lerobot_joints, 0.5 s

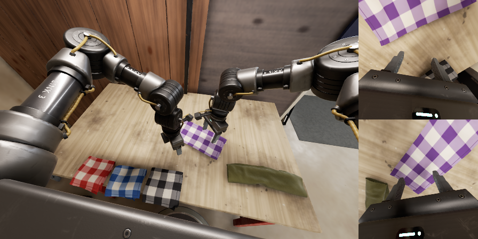R joints 100 7 -120 93 -56 13 53, 507 -61 902, -7 8 -99, 83 56 -1, 72. L joints 97 13 -113 120 -64 -9 138, 419 86 902, 6 -8 -100, -83 -56 -1, 71. Torso joints 758. Base. Camera 126 15 1449, 63 12 -77, 18 -98 0
{"right_j1.pos": 100.2, "right_j2.pos": 7.0, "right_j3.pos": -120.3, "right_j4.pos": 93.1, "right_j5.pos": -56.3, "right_j6.pos": 12.6, "right_j7.pos": 52.7, "right_grip.pos": 66, "left_j1.pos": 97.0, "left_j2.pos": 13.2, "left_j3.pos": -113.2, "left_j4.pos": 119.8, "left_j5.pos": -64.5, "left_j6.pos": -8.9, "left_j7.pos": 138.0, "left_grip.pos": 65, "t1.pos": 757.7, "forward.pos": 0.0, "left.pos": 0.0, "turn_left.pos": 0.0}

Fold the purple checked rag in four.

{"right_j1.pos": 98.4, "right_j2.pos": -2.0, "right_j3.pos": -127.1, "right_j4.pos": 71.5, "right_j5.pos": -53.4, "right_j6.pos": 26.4, "right_j7.pos": 24.8, "right_grip.pos": 74, "left_j1.pos": 94.1, "left_j2.pos": 8.2, "left_j3.pos": -111.8, "left_j4.pos": 108.5, "left_j5.pos": -65.3, "left_j6.pos": -10.1, "left_j7.pos": 151.4, "left_grip.pos": 74, "t1.pos": 757.7, "forward.pos": 0.1, "left.pos": 0.0, "turn_left.pos": 0.0}
